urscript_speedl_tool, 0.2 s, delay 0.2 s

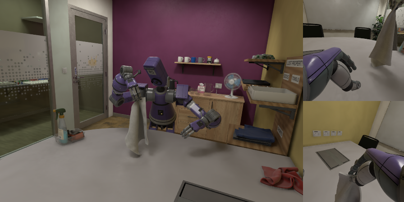R -67 239 1109, 39 91 -13, 8 -18 -98, 0, tips 14 42 124, 22 53 126, 4 54 125, -13 48 122. L 232 463 1114, -61 75 24, 53 17 83, 34, tips 15 -23 125, 21 -71 125, 4 -72 125, -12 -73 121. Base. Camera 617, 1 22 97, 100 -4 0

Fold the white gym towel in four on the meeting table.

speedl(in_tool([0.000, 0.000, 0.000, 0.00, 0.00, 0.00]), a=5) # right
rq_move(255) # right
set_thumb([0.000, 0.000, 0.000]) # right
set_index([0.000, 0.000, 0.000]) # right
set_middle([0.000, 0.000, 0.000]) # right
set_ring([0.000, 0.000, 0.000]) # right
speedl(in_tool([0.000, 0.000, 0.000, 0.00, 0.00, 0.00]), a=5) # left
rq_move(164) # left
set_thumb([0.000, 0.000, 0.000]) # left
set_index([0.000, 0.000, 0.000]) # left
set_middle([0.000, 0.000, 0.000]) # left
set_ring([0.000, 0.000, 0.000]) # left
set_base([0.000, 0.000, 0.00])
